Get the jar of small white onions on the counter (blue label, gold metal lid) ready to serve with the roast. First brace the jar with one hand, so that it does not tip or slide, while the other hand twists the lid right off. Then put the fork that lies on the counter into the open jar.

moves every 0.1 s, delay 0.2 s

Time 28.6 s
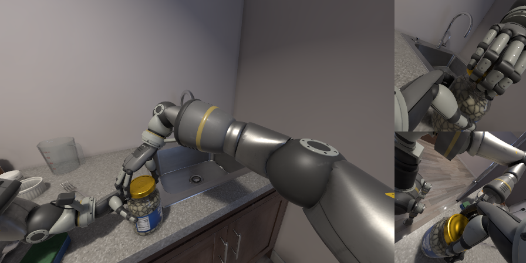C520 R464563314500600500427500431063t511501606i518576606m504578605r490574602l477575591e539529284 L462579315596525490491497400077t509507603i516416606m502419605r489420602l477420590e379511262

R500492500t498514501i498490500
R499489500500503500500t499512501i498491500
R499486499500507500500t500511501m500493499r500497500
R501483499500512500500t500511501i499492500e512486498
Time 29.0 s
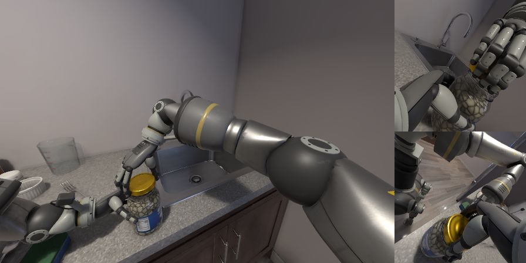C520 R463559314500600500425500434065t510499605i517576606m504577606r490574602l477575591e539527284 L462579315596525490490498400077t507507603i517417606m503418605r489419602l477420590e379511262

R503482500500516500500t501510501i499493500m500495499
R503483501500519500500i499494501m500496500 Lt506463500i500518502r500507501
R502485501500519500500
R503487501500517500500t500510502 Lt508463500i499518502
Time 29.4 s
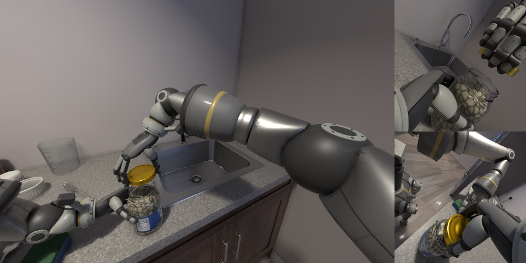C520 R464553314500600500413500451066t511498605i517576606m504577605r490573602l477575591e545522283 L462579315596525490490498400077t507507603i517417606m503418605r489419602l477420590e379512262

R502490500500513501500t500509502i499494500
R501494500500507501500
R501498500500502500500i499495500
hold
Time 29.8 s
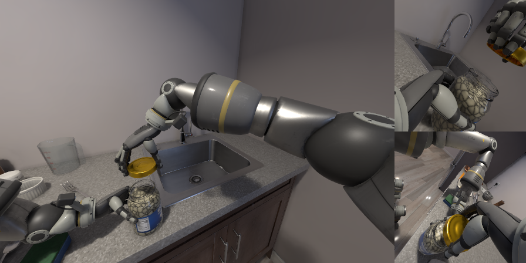C520 R465548315499600500405499470068t512496605i517576606m504577606r490573602l477575591e550519282 L462579315596525490490498400077t508507603i516416606m503419605r488420603l477420590e379512262

R500500499
hold
hold
hold
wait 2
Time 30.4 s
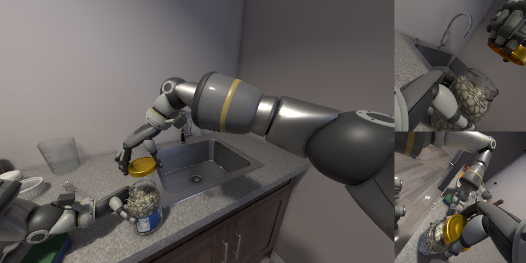C520 R465549315500600500405500469068t512496605i517576606m504577606r490573602l477575591e550518282 L462579315596525490490498400077t508507603i516416606m503419605r488420603l477420590e379512262

Rt500510502r500499500 L500496500
L500494500
L500491499
L500489499
L500488499
L500489499
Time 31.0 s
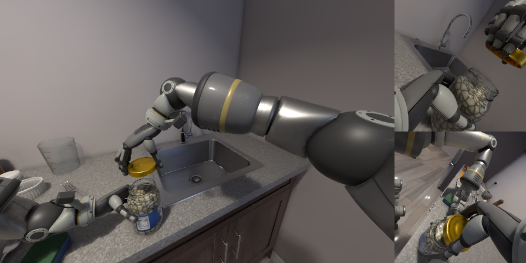C520 R465549315500600500405500469068t512496605i517576606m504577606r489574602l477575591e550518282 L462577315596525490490498400077t508507603i516416606m503419605r488420603l477420590e380509261

R500500499 L499493500
L499496500
hold
hold
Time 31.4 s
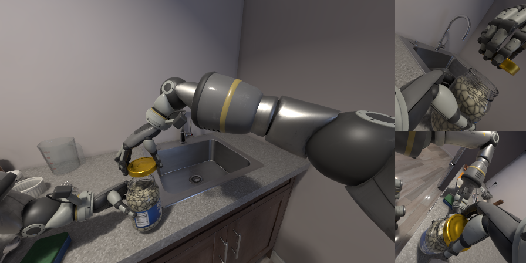C520 R465549314500600500405500469068t512496605i517576606m504577606r489574602l477575591e550519282 L462574315596525490490498400077t508507603i516416606m503419605r488420603l477420590e381506260

L497498502500498499500
L493498506500497499500t508463500r501506500
L490498509500495500500
L489498511500494500500
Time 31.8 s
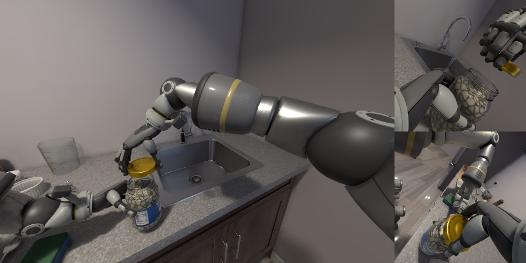C520 R465549315500600500405500469068t512496605i517577606m504577606r489574602l477575591e550519282 L460574317597525492493498400077t508507603i516416606m503419605r488420602l477420590e381506260

L487498512500493500500
L485498514500492500500
L482498516500491500500e501498499
L481498518500490500500e501498499
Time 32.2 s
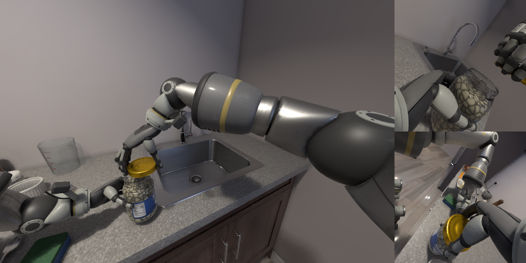C520 R465549315500600500405500469068t512496605i517577606m504577606r489574602l477575591e550519282 L454574324597525505505498400077t509508603i516417606m502419605r489420602l477420590e380506258

Re500496499 L480498520500489500500e499501499
R500501499500501500500 L478498523500488500500e499503499
R498506499500504500500 L477497526500487500500
R496515499500507500500 L478497528500486500500
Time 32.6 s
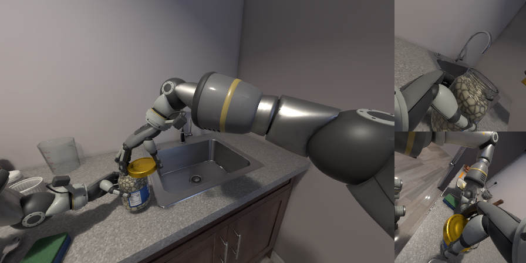C520 R465549314500600500405500470068t512496605i517577606m504577606r489574602l477575591e551518282 L445574333595525519520498402077t509508603i516417606m502419605r489420602l477420590e380507258

R495523499500510500500 L478497530500486500500
R494529499500512500500 L479498530500486500500
R493535499500514500500e505505501 L480498530500486500500
R493539500500514500500e504510502 L481498532500487500500
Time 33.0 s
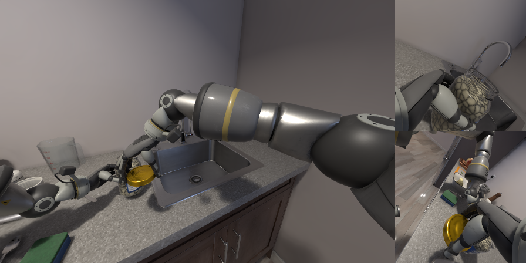C520 R462561314500600500401500487068t512497605i517577606m504577606r489574602l477575591e553521283 L434574348588525541543497410077t509508603i516417606m502419605r488420602l477420590e379511259

R494540500501512500500e503521504 L482497533500487500500t506463500r501507501
R495542499501509500500e502532504 L482497532500487500500
R497539499500505500500e501537503 L483497532500487500500
R499535498500502500500e501534502 L483497533501487500500
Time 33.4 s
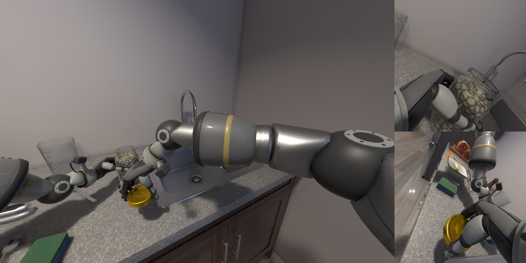C520 R460579314500600500400500503068t512497605i517577606m504577606r489574602l477575591e554530284 L426574364578525558560497420077t509508603i516417606m502419605r489420602l477420590e379516264

R500530499e501529501 L484497534501487500500
R500525500e500525500 L484497534500487500500
R500518499e500517499 L485496532500487500500
R500512499t499507501i500496500m500497500 L486496530501488500500
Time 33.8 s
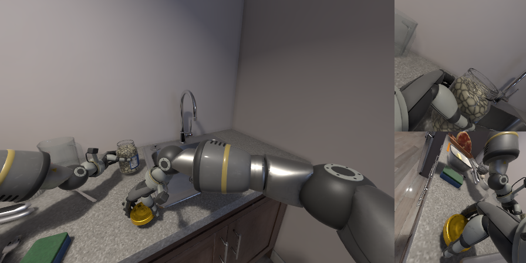C520 R459591314500600500400500504068t512497605i517577606m504577606r489574602l477575591e554543284 L419574377567525570573497432077t509508603i516417606m502419605r489420602l477420590e383519272

R501506499t500502500i500499500m500499500r500499500 L488497529501489500500
Rt500499500i500501500m500501500r500501500 L489498527500490500500
Rl500501500 L490497524500491500500
R500499499t500499500i500501500m500501500r500502500l501500500 L491497521500492500500
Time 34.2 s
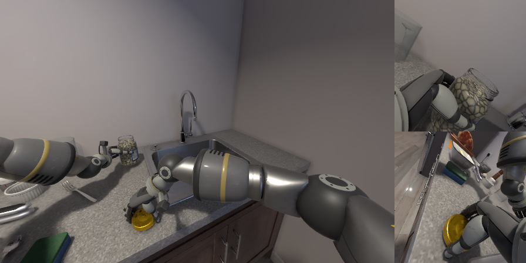C520 R460594314500600500400500504068t512496605i517577606m503578605r489574602l477575591e554545284 L412574391553525581584497445077t509508603i516417606m502419605r489420602l477420590e392516284

R500492499t500499500i500501500m500502500r500502500l500501500 L492499518500493500500
R500484499t500498499i500504500m500504500r500504500l500503499 L494500515501494500500
R500477499m500504500r500504500l499504498 L495503509501496500500
R500474499t500498499i500505500m500504500r500504500l500504498 L498506504500498500500
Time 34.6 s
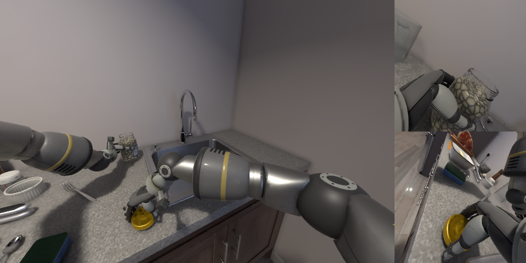C520 R460591314500600500400500504073t512494605i517579606m503580606r489576602l477576591e554544284 L408575400544525586589497455077t509508603i516417606m502419605r489420602l477420590e400517292

R500474499t500497499i500505499m500506500r500506500l500505498 L499506500
R500478499i500504499r500508500l500506497 L500504499
R500487499t500499500i500503499r500508500l500506497
Rl499506497
